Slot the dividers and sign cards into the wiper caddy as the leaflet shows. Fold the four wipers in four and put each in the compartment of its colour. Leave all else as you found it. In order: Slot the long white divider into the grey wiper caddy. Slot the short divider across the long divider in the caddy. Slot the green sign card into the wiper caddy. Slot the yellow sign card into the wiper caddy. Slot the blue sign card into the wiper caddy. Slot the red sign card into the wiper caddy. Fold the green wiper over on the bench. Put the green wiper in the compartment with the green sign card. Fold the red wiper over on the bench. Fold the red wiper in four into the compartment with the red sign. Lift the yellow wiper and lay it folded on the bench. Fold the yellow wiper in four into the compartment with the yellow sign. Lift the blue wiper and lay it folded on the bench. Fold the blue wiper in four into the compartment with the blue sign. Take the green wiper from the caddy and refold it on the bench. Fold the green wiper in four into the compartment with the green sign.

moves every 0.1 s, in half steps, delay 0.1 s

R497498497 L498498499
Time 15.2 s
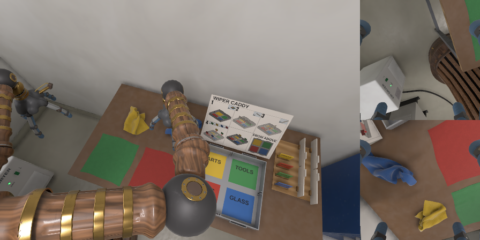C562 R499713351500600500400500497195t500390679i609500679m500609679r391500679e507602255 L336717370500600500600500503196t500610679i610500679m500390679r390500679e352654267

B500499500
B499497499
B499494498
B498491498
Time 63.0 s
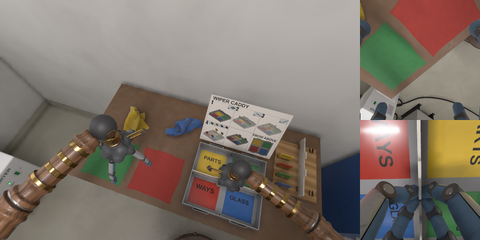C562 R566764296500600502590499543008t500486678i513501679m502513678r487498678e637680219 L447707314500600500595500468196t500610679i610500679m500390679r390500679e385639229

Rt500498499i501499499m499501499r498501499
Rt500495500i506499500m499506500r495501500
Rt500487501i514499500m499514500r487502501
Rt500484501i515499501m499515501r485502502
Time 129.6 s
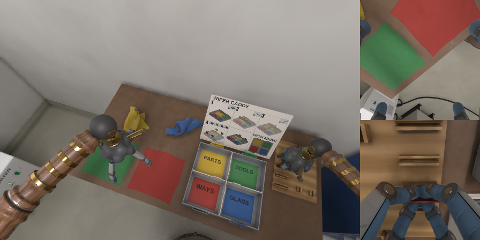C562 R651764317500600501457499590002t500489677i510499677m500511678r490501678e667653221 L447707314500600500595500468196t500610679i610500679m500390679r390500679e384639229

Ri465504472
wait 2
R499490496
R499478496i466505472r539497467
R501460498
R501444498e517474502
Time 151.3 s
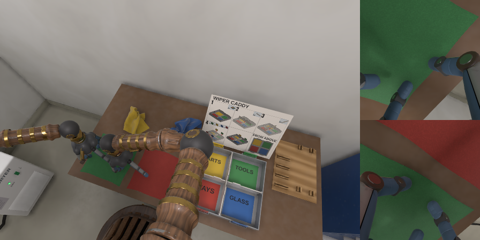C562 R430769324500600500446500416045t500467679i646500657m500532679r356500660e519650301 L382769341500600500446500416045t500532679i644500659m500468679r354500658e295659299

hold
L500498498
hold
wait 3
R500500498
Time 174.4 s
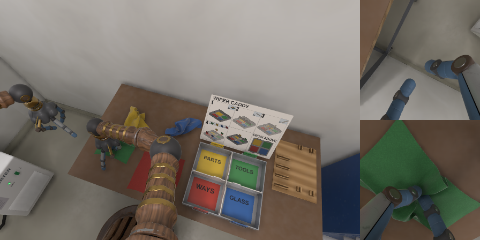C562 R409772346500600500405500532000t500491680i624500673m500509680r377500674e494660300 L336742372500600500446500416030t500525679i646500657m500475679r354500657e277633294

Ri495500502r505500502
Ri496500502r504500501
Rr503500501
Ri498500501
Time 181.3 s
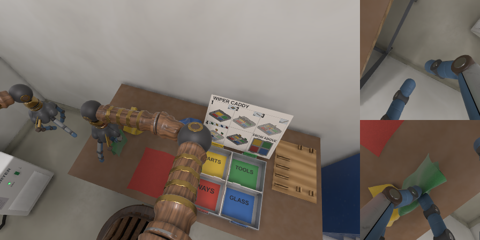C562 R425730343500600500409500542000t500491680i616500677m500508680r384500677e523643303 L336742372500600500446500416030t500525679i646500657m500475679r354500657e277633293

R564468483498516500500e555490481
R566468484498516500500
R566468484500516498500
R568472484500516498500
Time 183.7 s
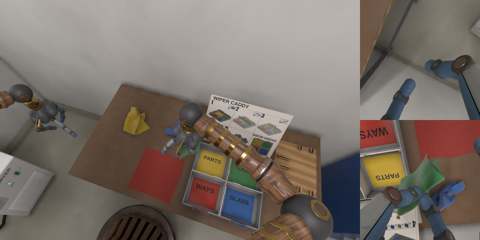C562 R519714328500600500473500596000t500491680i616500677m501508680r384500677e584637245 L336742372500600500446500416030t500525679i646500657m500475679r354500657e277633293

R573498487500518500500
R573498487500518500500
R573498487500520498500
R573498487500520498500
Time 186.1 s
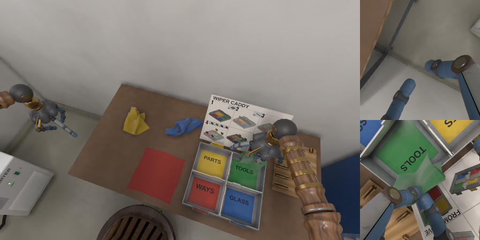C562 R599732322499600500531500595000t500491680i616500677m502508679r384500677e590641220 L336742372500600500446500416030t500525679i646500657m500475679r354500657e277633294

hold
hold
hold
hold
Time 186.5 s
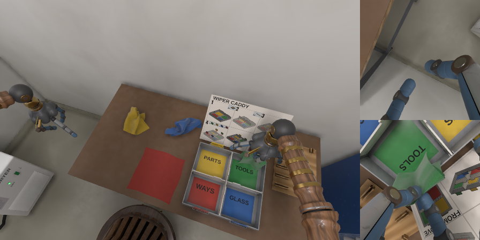C562 R599733322500600500531500595000t500491680i616500677m502508679r384500677e589641220 L336742372500600500446500416030t500525679i646500657m500475679r354500657e277633293

hold
R498500500
hold
hold
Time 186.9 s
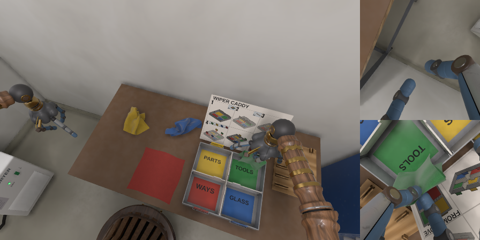C562 R599733323500600500531500595000t500491680i616500677m502508679r384500677e589641220 L336742372500600500446500416030t500525679i646500657m500475679r354500657e277633293

hold
hold
hold
hold
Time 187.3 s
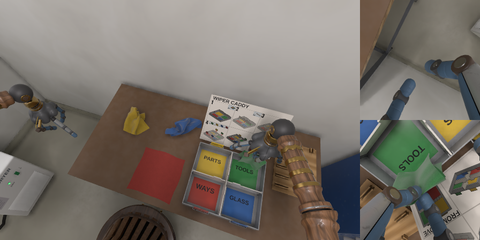C562 R599733323500600500531500595000t500491680i616500677m502508679r384500677e589641220 L336742372500600500446500416030t500525679i646500657m500475679r354500657e277633293

hold
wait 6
R500500498
R500504498
R498510499
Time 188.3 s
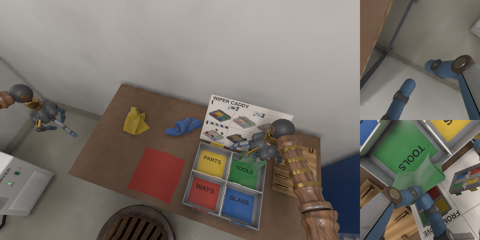C562 R599733323500600500531500595000t500491680i616500677m502508679r384500677e589641220 L336742372500600500446500416030t500525679i646500657m500475679r354500657e277633293

R497516497e498500511
R498520492e498504509
R500520490
R497520486
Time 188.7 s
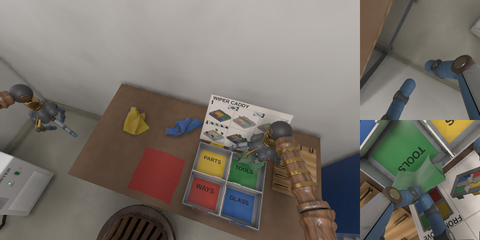C562 R599738322500600500531500595000t500491680i616500677m502508679r384500677e589643220 L336742372500600500446500416030t500525679i646500657m500475679r354500657e277633293

R496518484
R494518483
R492516481
R492516481
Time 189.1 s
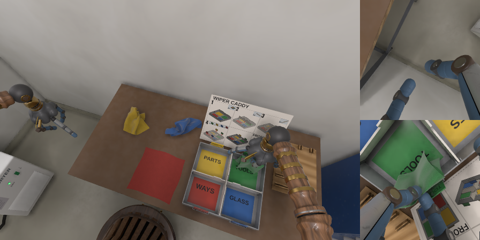C562 R598742319500600500531500595000t500491680i616500677m502508679r384500677e588645217 L336742372500600500446500416030t500525679i646500657m500475679r354500657e277633293

R493516479
R493514479
R493514479
R493514479
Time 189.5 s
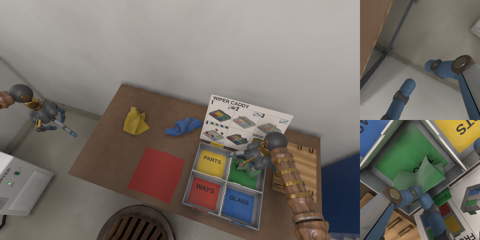C562 R596746315500600501531499595000t500491680i616500677m502508679r384500677e587647214 L336742372500600500446500416030t500525679i646500657m500475679r354500657e277633293

R493514479
R493514481
R493514481e499502494
R493514479
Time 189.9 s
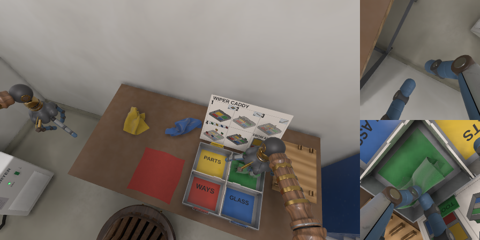C562 R595749311500600500531500595000t500491680i616500677m502508679r384500677e586649210 L336742372500600500446500416030t500525679i646500657m500475679r354500657e277633294

R493514479
R493514479
R493512479
R493512477
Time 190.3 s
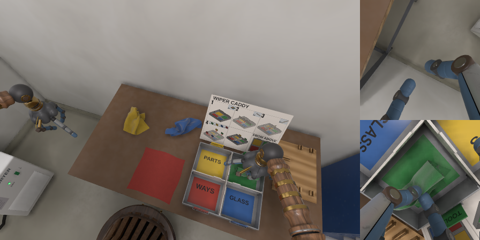C562 R593753306500600501531499595000t500491680i616500677m502508679r384500677e586651206 L336742372500600500446500416030t500525679i646500657m500475679r354500657e277633294

R493514477
R493512477
R491512479
R491512479
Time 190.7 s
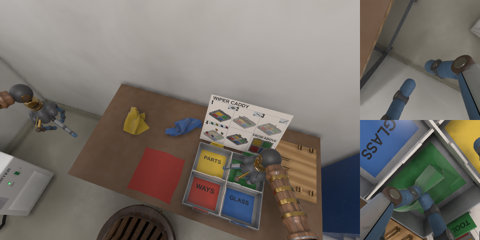C562 R592756302500600501531499595000t500491680i616500677m502508679r384500677e584652202 L336742372500600500446500416030t500525679i646500657m500475679r354500657e277633294

R493512479
R495512481
R494510483
R495506487
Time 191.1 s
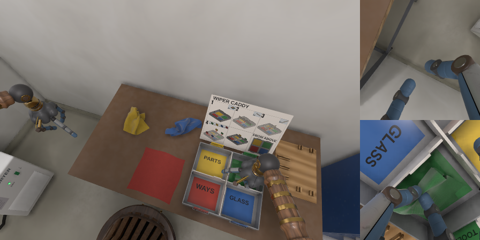C562 R591759298500600501531499595000t500491680i616500677m502508679r384500677e583654199 L336742372500600500446500416030t500525679i646500657m500475679r354500657e277633294

R498502490
hold
R500500498
Re505494511
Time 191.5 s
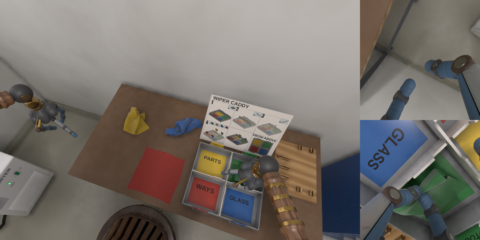C562 R590759297500600501531499595000t500491680i616500677m502508679r384500677e583654198 L336742372500600500446500416030t500525679i646500657m500475679r354500657e277633294

hold
R500498498
Rm498458464
R500494498t500523483i508500496m498469475r492500496
R500490498t500504494i517500491m499492491r483500491
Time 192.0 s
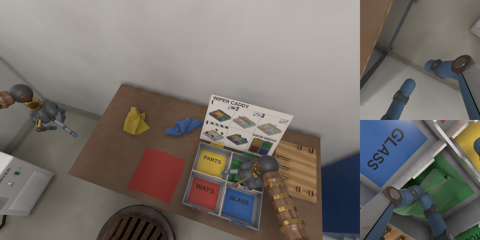C562 R590759297500600500531500595000t500491680i616500677m501508679r384500677e584653198 L336742372500600500446500416030t500525679i646500657m500475679r354500657e277633294

R500492498t500491499i528500482m499509499r475500485
R500496498t500489500m498512500r483500489
Rt500488502i511500491m498513502r486500489
Rt500495501i505500495m499507502
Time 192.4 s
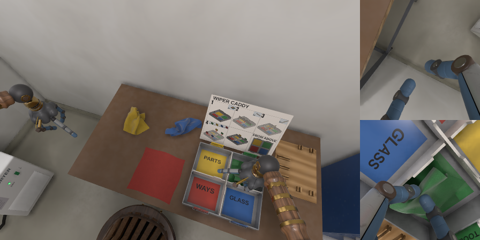C562 R590758297500600500531500595015t500482679i643500661m500516678r361500663e584653198 L336742372500600500446500416030t500525679i646500657m500475679r354500657e277633294

Rt500499500m500502501
Rt500501500
Rt500501500
Rt500501500
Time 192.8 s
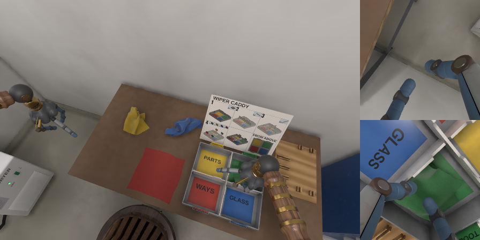C562 R590758297500600500531500595021t500480679i646500657m500520679r355500658e584653198 L336742372500600500446500416030t500525679i646500657m500475679r354500657e277633294

R500498498t500498500m500502500 L501498498t500501500m500499500
R500490498t500494500m500505500 L509500494
R500480498t500495500 L518500488
R500462498 L536500479
R496448499 L553502471
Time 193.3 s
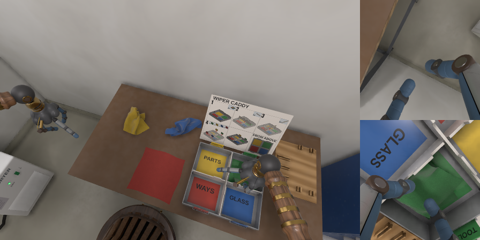C562 R590753297500600501531499595031t500475679i646500657m500525679r355500658e585651197 L341742370500600500446500416032t500526679i646500657m500474679r354500657e278635294

R483440498 L566504466e517514521
R465440500498502500500 L575504462e520516524
R441464502498506500500 L579502461e524522523
R423488504500508502500 L579504461e526526525
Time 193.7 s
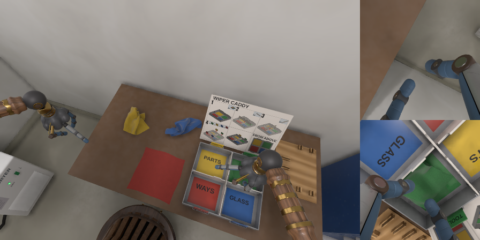C562 R583742297500600500533500594031t500475679i646500657m500525679r354500658e586648195 L357743362500600500446500416032t500526679i646500657m500474679r354500657e282638298

R417500503500506502500 L577504461500500500500
R417502503498506500500e492518518 L577504459
R417500503498506500500e492518520 L579504461
R417502503500506500500e488524519 L579504461
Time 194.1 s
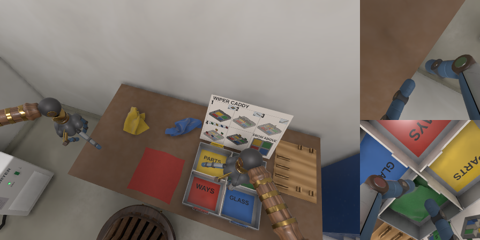C562 R564742298500600500538500592031t500475679i646500657m500525679r354500658e584652197 L375744354500600500446500416032t500526679i646500657m500474679r354500657e288645303

R417502503500506500500e487528522 L579504459
R417500503500506502500e487526524 L577504459
R417502503500506502500 L577504461
R417502503500506500500 L577504461
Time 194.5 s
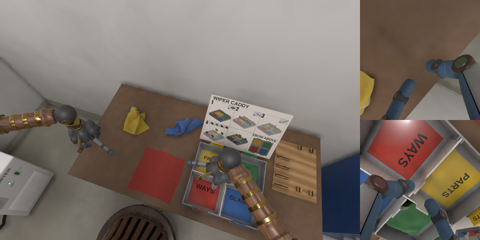C562 R546743299500600500543500590031t500475679i646500657m500525679r354500658e581658201 L393746345500600500446500416032t500526679i646500657m500474679r354500657e297652309

R417500503500506500500 L577506461
R418500503500506500500 L577510461
R417502503498506500500 L579512461e562534527
R417502503500506502500 L577512461
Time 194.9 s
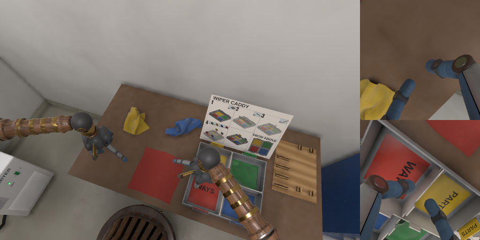C562 R527743300500600500547500588031t500475679i646500657m500525679r354500658e576666208 L410748337500600500446500416032t500526679i646500657m500474679r354500657e310660315

R417502503500506502500 L578516463
R416502501500506500500e473530541 L578518463
R417502503500506500500 L576518464
R420508502500506500500 L575520462
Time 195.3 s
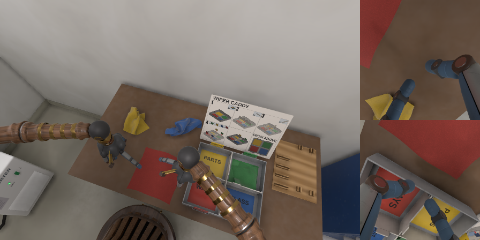C562 R511744300500600500551500586031t500475679i646500657m500525679r354500658e571671214 L426751330499600500446499416032t500526679i646500657m500474679r354500657e321667318

R434532501500504500500 L576520464e574534509
R455556500 L576522464e574530509
R477570499 L572528465e572530502
R491576498 L565536468
